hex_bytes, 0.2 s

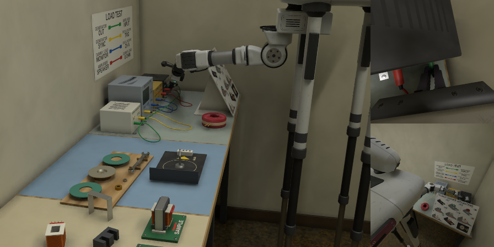R -70 592 2379, -28 76 59, 14 -57 81, 11. Base. Camera 640, 0 33 95, 100 -1 0

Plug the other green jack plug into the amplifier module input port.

8187FC80D800800800BFB800800800
